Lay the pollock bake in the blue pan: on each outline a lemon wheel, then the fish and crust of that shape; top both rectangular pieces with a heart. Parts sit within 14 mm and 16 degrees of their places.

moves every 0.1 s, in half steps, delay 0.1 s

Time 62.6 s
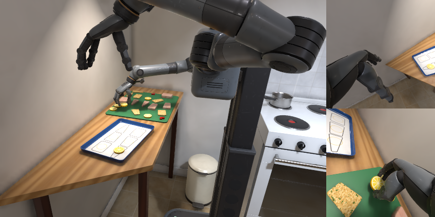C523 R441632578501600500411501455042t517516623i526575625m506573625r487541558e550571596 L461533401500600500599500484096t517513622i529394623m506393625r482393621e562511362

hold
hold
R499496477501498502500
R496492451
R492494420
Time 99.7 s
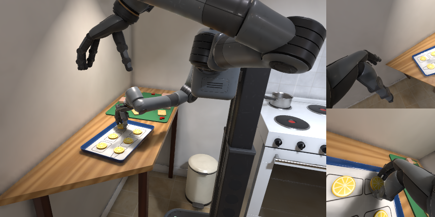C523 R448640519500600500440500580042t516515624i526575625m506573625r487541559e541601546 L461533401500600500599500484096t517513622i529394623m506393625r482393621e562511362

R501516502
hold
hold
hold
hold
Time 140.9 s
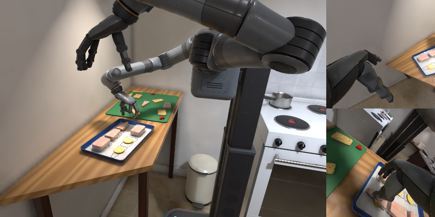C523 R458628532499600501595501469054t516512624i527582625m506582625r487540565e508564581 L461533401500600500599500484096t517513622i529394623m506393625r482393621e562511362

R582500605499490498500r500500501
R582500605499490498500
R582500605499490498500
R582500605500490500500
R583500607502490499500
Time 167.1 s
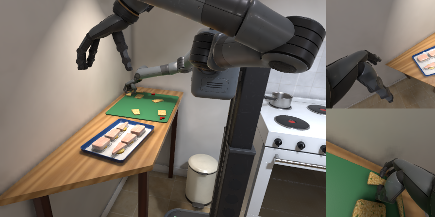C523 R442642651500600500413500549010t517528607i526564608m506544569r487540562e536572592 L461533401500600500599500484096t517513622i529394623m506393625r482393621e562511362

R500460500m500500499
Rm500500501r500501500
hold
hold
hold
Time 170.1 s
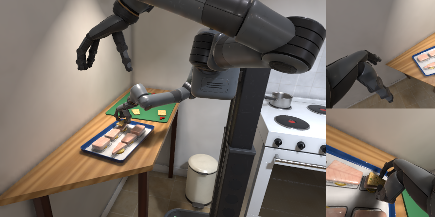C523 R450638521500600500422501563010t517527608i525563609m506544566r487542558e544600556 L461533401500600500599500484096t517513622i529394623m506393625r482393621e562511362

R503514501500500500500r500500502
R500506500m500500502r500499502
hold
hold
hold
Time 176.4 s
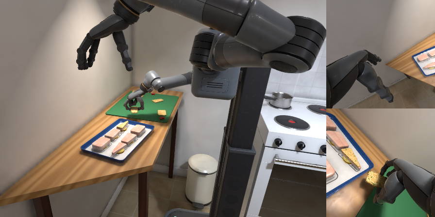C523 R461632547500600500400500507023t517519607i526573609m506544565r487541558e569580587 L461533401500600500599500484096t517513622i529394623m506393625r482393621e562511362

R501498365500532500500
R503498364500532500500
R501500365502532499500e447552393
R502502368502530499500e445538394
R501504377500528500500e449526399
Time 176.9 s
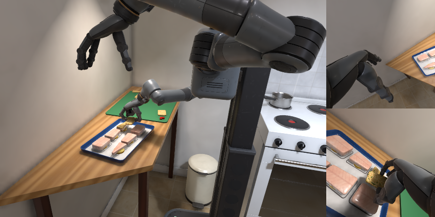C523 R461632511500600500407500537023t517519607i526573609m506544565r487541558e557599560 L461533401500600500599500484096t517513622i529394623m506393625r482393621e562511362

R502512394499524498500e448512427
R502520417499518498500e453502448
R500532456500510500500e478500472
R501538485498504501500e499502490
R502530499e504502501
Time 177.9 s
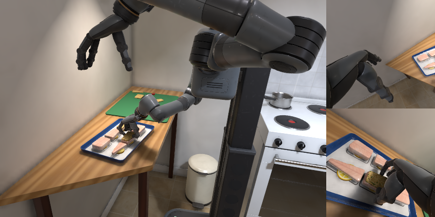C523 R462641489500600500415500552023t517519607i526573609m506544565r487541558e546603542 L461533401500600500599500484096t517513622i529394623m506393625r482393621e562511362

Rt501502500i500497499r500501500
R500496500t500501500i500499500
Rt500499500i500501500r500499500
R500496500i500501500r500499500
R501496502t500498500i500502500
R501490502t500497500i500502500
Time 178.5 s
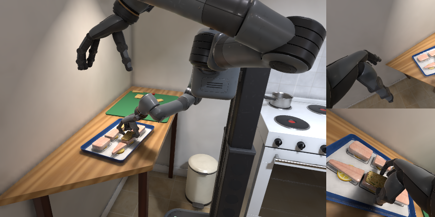C523 R462640489500600500415500552025t517518608i527575609m506544565r487541558e546603541 L461533401500600500599500484096t517513622i529394623m506393625r482393621e562511362

R501472502t500495502i500504502m500500502r500500501
R501450508500502500500m500500505r500500505
R510442541500506500500m500500506r500499506
R519448582500510500500i500501500m500500506r500499506e529498543
R528468615502514499500m500500505r500500504e546494562
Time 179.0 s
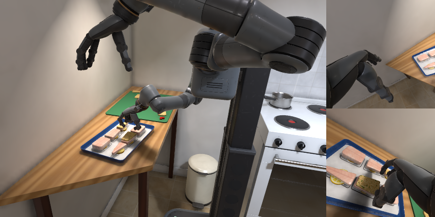C523 R463630495500600499416500555032t517513609i527579611m506544570r487540563e547603542 L461533401500600500599500484096t517513622i529394623m506393625r482393621e562511362

R531484631502516499500e561488568
R532496633500516500500e569482567
R531500631502516499500m500500501r500500501e572476562
R534500632502518499500e572468558
R533500630502518499500e571464554
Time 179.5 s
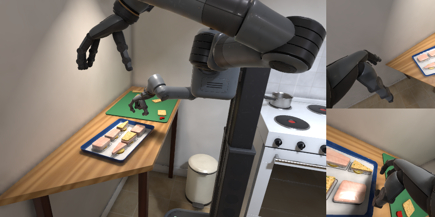C523 R472626530500600500425500566032t517513610i527579611m506544575r487540566e563599560 L461533401500600500599500484096t517513622i529394623m506393625r482393621e562511362

R532500633502516499500e571460548
R533500635502516499500e568458540
R534500632502516499500e564456533
R534500632502518499500e560456526
R532500633503518501500e551458521
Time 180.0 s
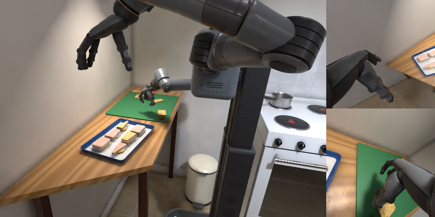C523 R481626566501600499436501577032t517513610i527579611m506544575r487540567e582588572 L461533401500600500599500484096t517513622i529394623m506393625r482393621e562511362

R531500631503518501500e545464514
R534500632502516499500e538468513
R534502632502516499500e529470511
R533504630502516499500e520476510
R532508626502516499500e512482511
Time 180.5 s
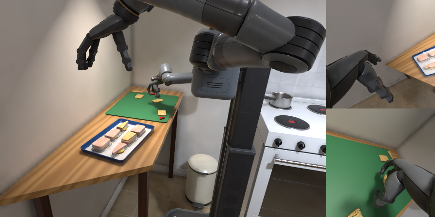C523 R489626601500600500449501586032t517513610i527579611m506544575r487540567e593578576 L461533401500600500599500484096t517513622i529394623m506393625r482393621e562511362

R529518611503514501500e504490507
R522528592503512501500e497496505
R517538562500510500500
R510542535
R503528514
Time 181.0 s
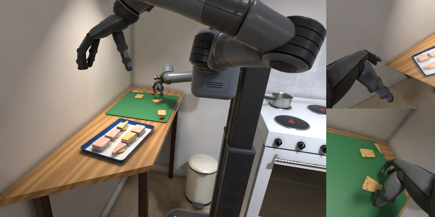C523 R495633625500600499458501591032t517513610i527579611m506544575r487540567e594576578 L461533401500600500599500484096t517513622i529394623m506393625r482393621e562511362

R501510504
hold
hold
R503522497
R505544496502502499500
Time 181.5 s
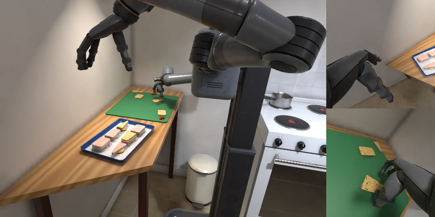C523 R496636626500600499458501591032t517513610i527579611m506544575r487540567e594577578 L461533401500600500599500484096t517513622i529394623m506393625r482393621e562511362

R504548499
R500536500
R500524500
R500512500
hold
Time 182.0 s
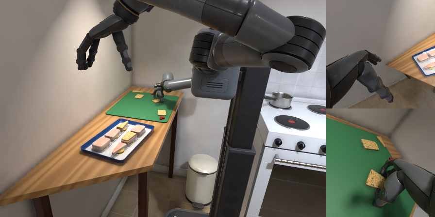C523 R496646626500600500459500591032t517513610i527579610m506544575r487540567e592580575 L461533401500600500599500484096t517513622i529394623m506393625r482393621e562511362

R500504500
hold
hold
Rt500505498i500495499
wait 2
Rt500504500i500495500
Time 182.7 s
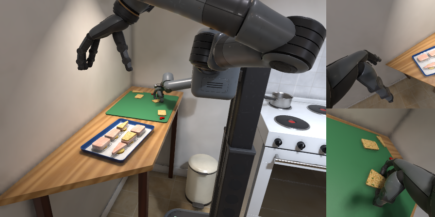C523 R496646626500600500459500591027t517516608i527576609m506544575r487540567e592581575 L461533401500600500599500484096t517513622i529394623m506393625r482393621e562511362

Rt500504500i500498500
Rt500501500
Rt501503499i500497499m500500497r500500497
hold
R500498500t501504499i500495499m500500497r500500497
R500496500t500503499m500500497r500500497
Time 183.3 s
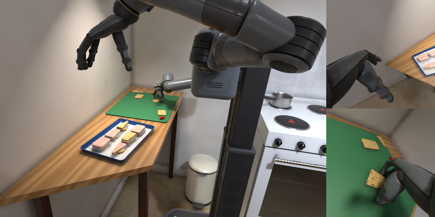C523 R496646626500600500459500591023t517519608i526574609m506544573r487540565e592581575 L461533401500600500599500484096t517513622i529394623m506393625r482393621e562511362

R500490500m500500497r500500497
R500480500t500504500m500500497r500500497e507488508
R500466500m500500497r500500497
R500448500
R500452500t501504499m500500497r500501498
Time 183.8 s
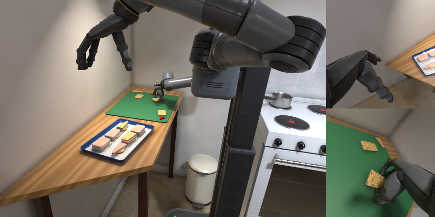C523 R496642626500600500459500591023t517519608i526573609m506544568r487540560e593579576 L461533401500600500599500484096t517513622i529394623m506393625r482393621e562511362

R500474500
hold
hold
hold
R492488482500498500500
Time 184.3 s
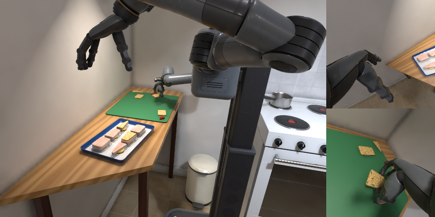C523 R496636626500600500459500591022t517519608i526573609m506544565r487541558e594577577 L461533401500600500599500484096t517513622i529394623m506393625r482393621e562511362

R482478460498494501500
R467478429498490501500e496504499
R457486405500486500500e487512498
R450492388500486500500e477522495
R446498379500484500500e468530492
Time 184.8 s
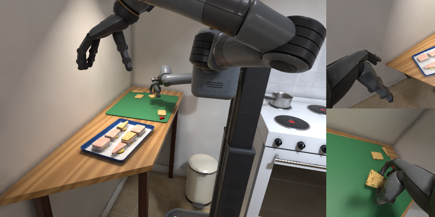C523 R489632609500600500452500588022t517519608i526573609m506544565r487541558e593578577 L461533401500600500599500484096t517513622i529394623m506393625r482393621e562511362

R446500379500484500500e461532492
R447502381498484501500e453534491
R445500379498484501500e445536487
R446500377498482501500e439538483
R446500379498482501500e435536477
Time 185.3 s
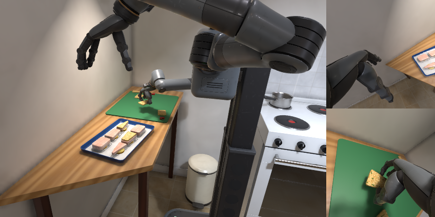C523 R474631576500600501440499580022t517519608i526573609m506544565r487541558e581587574 L461533401500600500599500484096t517513622i529394623m506393625r482393621e562511362

R447500381497484499500e429536471
R446500379497484499500e425534466
R446500377500484500500e423532460
R446500379500484500500e424526456
R446500377498482501500e423522452
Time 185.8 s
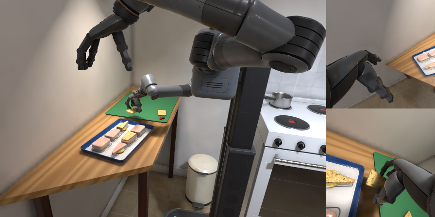C523 R460631543500600501428499570022t517519608i526573609m506544565r487541558e562597566 L461533401500600500599500484096t517513622i529394623m506393625r482393621e562511362

R449500380498484501500e424518450
R450500382498484501500e425512445
R448502384498484501500e428504444
R453508391498484501500e435500444
R461516410498488501500e444494460
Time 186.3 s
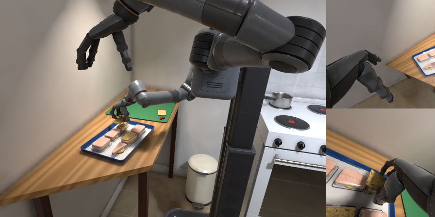C523 R447632515500600501419500559022t517519608i526573609m506544565r487541558e541600551 L461533401500600500599500484096t517513622i529394623m506393625r482393621e562511362

R473524431498490501500e450488483
R485532461e470490498
R494536489
R500528500
R503516501
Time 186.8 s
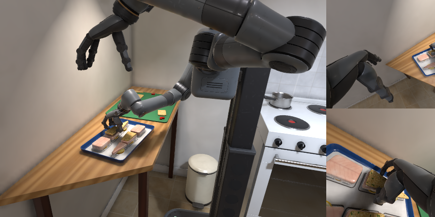C523 R440639499500600500415500553022t517519608i526573609m506544565r487541558e530599546 L461533401500600500599500484096t517513622i529394623m506393625r482393621e562511362

hold
hold
hold
hold
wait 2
Rt500502500i500498500
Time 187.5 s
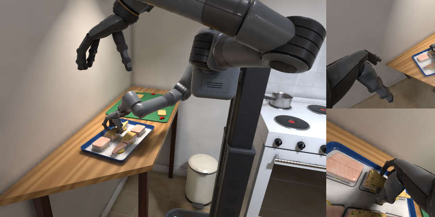C523 R441641499500600500415500553022t517519608i526573609m506544565r487541558e531599546 L461533401500600500599500484096t517513622i529394623m506393625r482393621e562511362

R500498500t500501500i500499500
R500496500t500499500i500501500
R498496501t500498500i500502500
R498494501t500497500i500502500
R500492500t500497500i500503500
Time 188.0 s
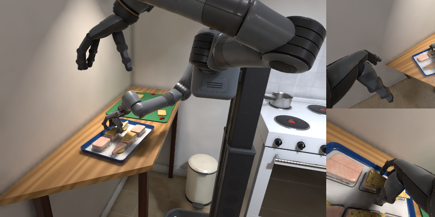C523 R440640499500600500415500553025t517518608i526575610m506544565r487541558e531599546 L461533401500600500599500484096t517513622i529394623m506393625r482393621e562511362

R500476500t500496501i500504501m500500504r500499503
R500458500m500500506r500499505
R500452500i500502500m500500506r500499506e489496504
R500458500m500500505r500500505e483492512
R500476500m500500504e487492511
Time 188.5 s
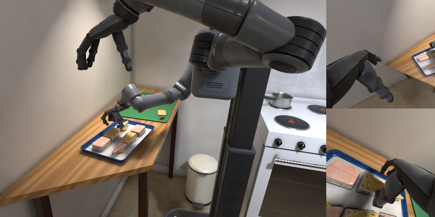C523 R441631499500600500415500553031t517513609i527579610m506544571r487540564e530598546 L461533401500600500599500484096t517513622i529394623m506393625r482393621e562511362

Rr500500502
hold
R500500500
hold
Rt500499503i500503505m500500504
Rt500492510i501512512m500505522
Rt500482513i502521513m500527542
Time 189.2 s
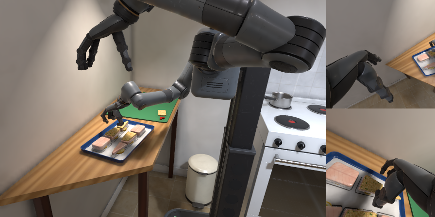C523 R441629499500600500415500553032t517513610i527580611m506544575r487540566e528597547 L461533401500600500599500484096t517513622i529394623m506393625r482393621e562511362

Rt500478510i502519509m500552544
Rt500482504i501514502m500553527
Rm500539508
Rm500519500
Rm500508499
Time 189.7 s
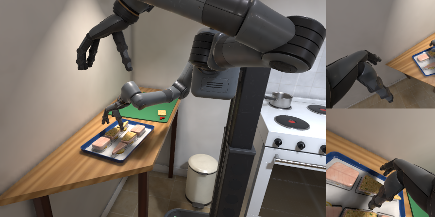C523 R441629499500600500415500553096t516489622i529606624m506599625r487540566e528597547 L461533401500600500599500484096t517513622i529394623m506393625r482393621e562511362

R501500502t500506502i500498501m500499500
R511492513500496500500t500511502i499493501m500492500
R522484528500494500500t500510501i499488501m500488500
R541484554500488500500t500511500i499488500m500489500
R560490573500484500500t500509500i499490500m500489500
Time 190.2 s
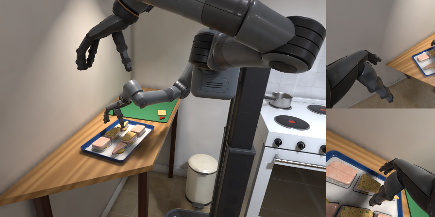C523 R443628502500600500414500551084t517497624i528597625m506599625r487540566e530598550 L461533401500600500599500484096t517513622i529394623m506393625r482393621e562511362

R572494588500480500500t500501500i500501500m500499500e586488593
R578498594500480500500t500505500i500498500m500496500r500500499e597472600
R579500598500478500500i500497500m500497500r500500501
R579500596500478500500t500503500i500497500m500495500
R579500598500478500500t500503500i500496500m500496500r500500501
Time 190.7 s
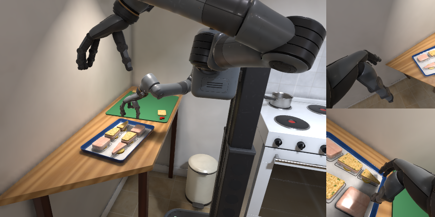C523 R461626525500600500406500535067t517506624i527589625m506589625r487540566e554592574 L461533401500600500599500484096t517513622i529394623m506393625r482393621e562511362

R579500596500480500500t500501500i500500499m500499500
R579500598502480499500t500499500i500501500m500499500e605376572
R579500598502478499500t500499500i500501500m500499500
R578500594500478500500t500504500i500497500m500497499r500500498
R576502588500480500500t500502500i500497500m500499500r500500499
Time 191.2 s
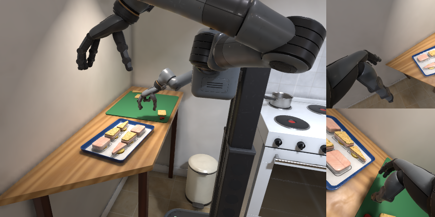C523 R483626551500600500401500515064t517507624i527588625m506586625r487540567e584563594 L461533401500600500599500484096t517513622i529394623m506393625r482393621e562511362

R569508580500482500500t500503500i500499500m500498500
R559514569500484500500t500499500i500499500m500501500r500500501
R546522554502488499500
R530528538502492499500m500501500
R516522522
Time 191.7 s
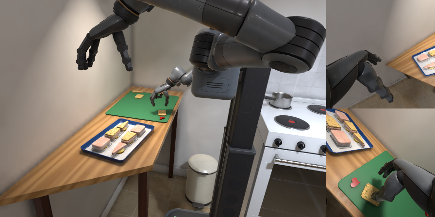C523 R499629570499600500400499498059t517509624i527585625m506585624r487540567e598536595 L461533401500600500599500484096t517513622i529394623m506393625r482393621e562511362

hold
hold
hold
R504524501
R507546502
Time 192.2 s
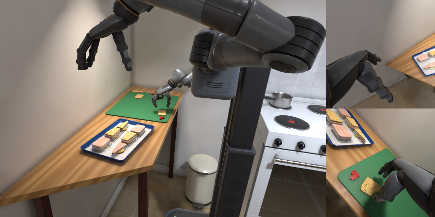C523 R501632573500600500400500497060t517509624i527585625m506585625r487540567e599536594 L461533401500600500599500484096t517513622i529394623m506393625r482393621e562511362

R504546501
R502536499
R500522500
R500512500
R499506498
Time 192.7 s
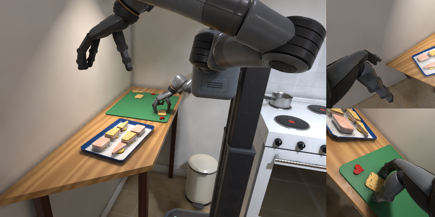C523 R502642573500600500400500497060t517509624i527585625m506585625r487540567e600545592 L461533401500600500599500484096t517513622i529394623m506393625r482393621e562511362

hold
hold
hold
hold
R500504500
hold
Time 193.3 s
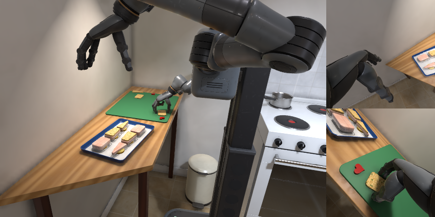C523 R502643573500600500400500497060t517509624i527585625m506585624r487540567e600546592 L461533401500600500599500484096t517513622i529394623m506393625r482393621e562511362

R501502502499500498500
hold
hold
Rt500502500i500497500m500498501
Rt500504500i500495500m500495500
hold
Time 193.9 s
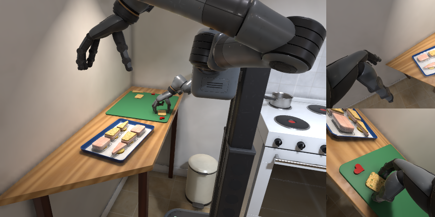C523 R502643573500600500400500497059t517509624i527584625m506584624r487540567e599545592 L461533401500600500599500484096t517513622i529394623m506393625r482393621e562511362

Rt500504500i500495500m500495500
Rt500504500i500495500m500495500
Rm500495500
Rt500499500i500501500m500495500
Rt500502500i500499500m500499500
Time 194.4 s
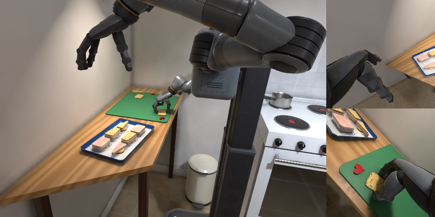C523 R502643573500600500400500497049t517513624i526578625m506578624r487540567e599546592 L461533401500600500599500484096t517513622i529394623m506393625r482393621e562511362

Rt500507499i500497499r500500498
R502504499i500497500m500499500r500500497
Rt501508499i500496500m500498500
R502502499i500496500m500497500r500500497
R500498500r500500497
R500488500m500496499r500500497
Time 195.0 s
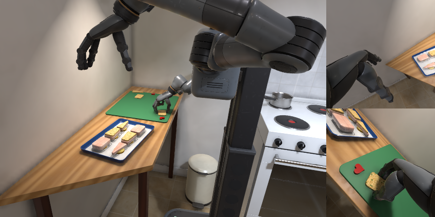C523 R502643573500600500400500497047t517514623i526578625m506578625r487540563e600546592 L461533401500600500599500484096t517513622i529394623m506393625r482393621e562511362

R501476502
R500458500r500501497
R500446500
R500462500
R500486500
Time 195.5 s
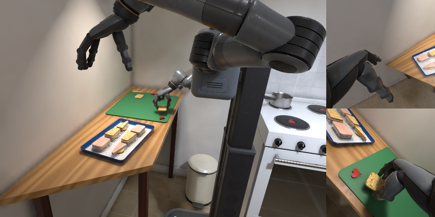C523 R502633573500600500400500497047t517514623i526578625m506577624r487541559e600538594 L461533401500600500599500484096t517513622i529394623m506393625r482393621e562511362

Rt500506500r500501499
hold
hold
hold
R489486485500502500500
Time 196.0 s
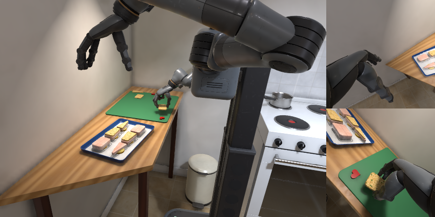C523 R502633573500600500400500497047t517514624i526577625m506577624r487542558e599536594 L461533401500600500599500484096t517513622i529394623m506393625r482393621e562511362

R474474467500504500500e482506510
R454476439500506500500e463534517
R439484419500508500500e449568517
R426490405500512500500
R422496400500512500500
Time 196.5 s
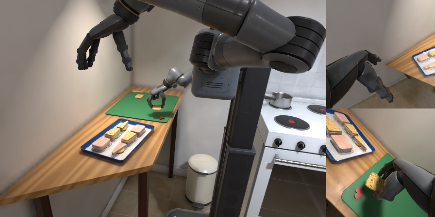C523 R494628562500600500400500502047t517514624i526577625m506577624r487542558e593544597 L461533401500600500599500484096t517513622i529394623m506393625r482393621e562511362

R420498394498512501500
R422498393498512501500
R421498392500512500500
R422498393500510500500
R422498393500510500500
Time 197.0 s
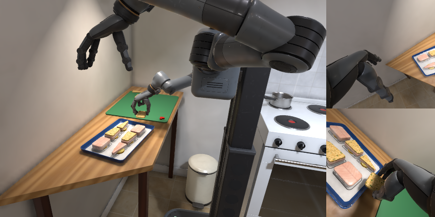C523 R471628531500600500401500515047t517514624i526577625m506577624r487542558e569580587 L461533401500600500599500484096t517513622i529394623m506393625r482393621e562511362

R422500393500512500500
R422500395500512500500e391548408
R422500395498512501500e395530407
R422500395499512503500e400516405
R425500397501512502500e407504400
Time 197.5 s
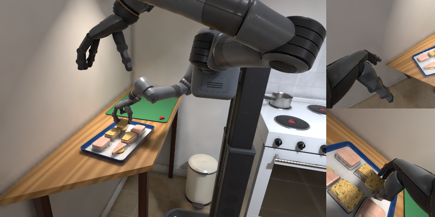C523 R450628503501600500403501526047t517514624i526577625m506577624r487542558e539596563 L461533401500600500599500484096t517513622i529394623m506393625r482393621e562511362

R431502401500512500500e408486415
R435506408498510501500e412472428
R443514424498508501500e434474436
R457522443498508501500e457480443
R476532468
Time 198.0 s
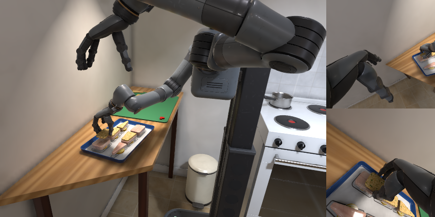C523 R432630479501600501406501535047t517514624i526577625m506577624r487542558e516593540 L461533401500600500599500484096t517513622i529394623m506393625r482393621e562511362

R492536490
R500528500
R501516502
hold
hold
